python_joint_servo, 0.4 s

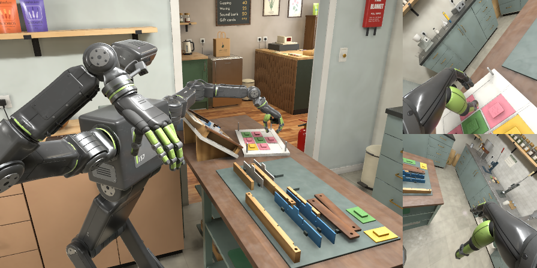R joints 141 69 -88 114 -79 101 -134, 353 -292 400, 0 0 -100, 100 0 0, 96, tips 15 -12 123, 21 106 124, 4 106 125, -13 107 122, -28 104 102. L joints 77 104 -84 73 102 -48 -11, 320 734 102, 1 -1 -100, -92 -39 -1, 35, tips 15 -22 124, 23 -72 126, 6 -72 126, -10 -40 66, -21 -39 60. Torso joints 454. Base. Camera 737 -784 687, -45 82 -36, 88 47 -3
right.servo_j([2.453, 1.210, -1.535, 1.988, -1.383, 1.768, -2.341])
right.gripper.move(0.096)
right.move_thumb(0.015, -0.012, 0.123)
right.move_index(0.021, 0.106, 0.124)
right.move_middle(0.004, 0.106, 0.125)
right.move_ring(-0.013, 0.107, 0.122)
right.move_little(-0.028, 0.104, 0.102)
left.servo_j([1.346, 1.817, -1.470, 1.274, 1.775, -0.833, -0.191])
left.gripper.move(0.035)
left.move_thumb(0.015, -0.022, 0.124)
left.move_index(0.023, -0.072, 0.126)
left.move_middle(0.006, -0.072, 0.126)
left.move_ring(-0.010, -0.040, 0.066)
left.move_little(-0.021, -0.039, 0.060)
torso.move(0.454)
base.move(0.000, 0.000, 0.000)

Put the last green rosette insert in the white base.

right.servo_j([2.467, 1.204, -1.527, 2.004, -1.369, 1.780, -2.317])
left.servo_j([1.351, 1.821, -1.483, 1.261, 1.800, -0.830, -0.219])
left.move_ring(-0.010, -0.041, 0.065)
base.move(0.048, -0.046, -0.147)
